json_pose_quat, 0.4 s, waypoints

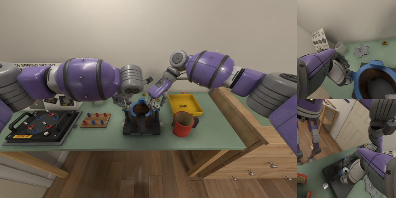R 514 -44 953, 0 0 -100, -48 87 0, 31, tips 15 24 124, 24 69 125, 6 69 125, -10 41 61. L 514 117 952, 0 0 -100, -68 -74 0, 31, tips 15 -24 124, 24 -70 125, 6 -70 125, -10 -40 64. Base. Head 0 42. Camera 176 0 1303, 74 0 -67, 0 -100 0
{"right": {"position": [0.514, -0.044, 0.953], "rotation": [0.003, -0.250, 0.968, 0.001], "gripper": 0.031, "thumb": [0.015, 0.024, 0.124], "index": [0.024, 0.069, 0.125], "middle": [0.006, 0.069, 0.125], "ring": [-0.010, 0.041, 0.061]}, "left": {"position": [0.514, 0.117, 0.952], "rotation": [0.000, -0.932, 0.363, 0.000], "gripper": 0.031, "thumb": [0.015, -0.024, 0.124], "index": [0.024, -0.070, 0.125], "middle": [0.006, -0.070, 0.125], "ring": [-0.010, -0.040, 0.064]}, "base": [0.000, 0.000, 0.000], "head": [-0.001, 0.732]}

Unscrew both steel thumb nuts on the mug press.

{"right": {"position": [0.515, -0.045, 0.952], "rotation": [0.000, 0.103, 0.995, -0.002], "thumb": [0.016, 0.023, 0.124], "index": [0.024, 0.070, 0.125], "ring": [-0.010, 0.040, 0.066]}, "left": {"rotation": [0.001, -0.746, 0.665, 0.002], "thumb": [0.016, -0.023, 0.124], "index": [0.023, -0.069, 0.125], "ring": [-0.010, -0.040, 0.065]}}
